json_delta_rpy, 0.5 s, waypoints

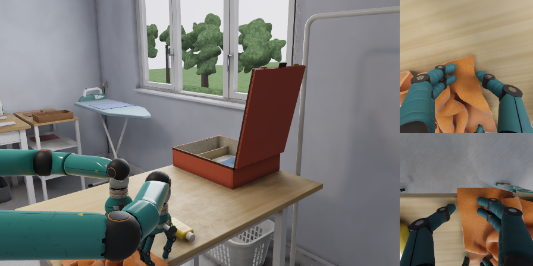R 566 -205 19, -6 -1 -100, -100 -7 6, 40, tips 0 -29 145, 12 28 147, -12 28 147. L 535 -21 19, -5 2 -100, 96 -26 -6, 36, tips 0 27 146, 12 -26 147, -12 -26 147. Base. Camera 106 -956 624, 62 74 -25, 76 -65 -1

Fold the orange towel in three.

{"right": {"position": {"x": -0.1, "y": 0.0, "z": -3.9}, "rotation": {"roll": 0.1, "pitch": -0.2, "yaw": 0.0}, "grip": 0.26, "thumb": {"thumb_x": 0.0, "thumb_y": 4.1, "thumb_z": -0.2}, "index": {"index_x": 0.0, "index_y": -2.6, "index_z": -0.9}, "middle": {"middle_x": 0.0, "middle_y": -4.9, "middle_z": -0.6}}, "left": {"position": {"x": -0.1, "y": 0.0, "z": -3.6}, "grip": 0.23, "thumb": {"thumb_x": 0.0, "thumb_y": -4.6, "thumb_z": -0.1}, "index": {"index_x": 0.0, "index_y": 4.5, "index_z": 0.0}, "middle": {"middle_x": 0.0, "middle_y": 3.9, "middle_z": -0.5}}, "base": {"forward": 0.1, "left": 0.1, "turn_left": 0.0}}
